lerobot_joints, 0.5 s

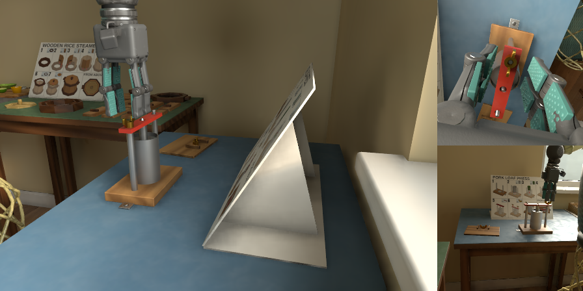R joints 108 33 64 128 -89 -67 17, 534 -25 198, 1 2 -100, -97 25 0, 44. Torso joints 697. Base. Camera 739 -647 329, -5 95 -32, 100 5 0
{"j1.pos": 107.8, "j2.pos": 32.7, "j3.pos": 63.7, "j4.pos": 128.3, "j5.pos": -88.6, "j6.pos": -67.0, "j7.pos": 16.7, "grip.pos": 39, "t1.pos": 696.7, "forward.pos": 0.0, "left.pos": 0.0, "turn_left.pos": 0.0}

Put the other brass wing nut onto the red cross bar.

{"j1.pos": 106.2, "j2.pos": 22.4, "j3.pos": 67.2, "j4.pos": 120.8, "j5.pos": -85.5, "j6.pos": -67.7, "j7.pos": 18.6, "grip.pos": 45, "t1.pos": 696.0, "forward.pos": 0.0, "left.pos": 0.0, "turn_left.pos": 0.0}
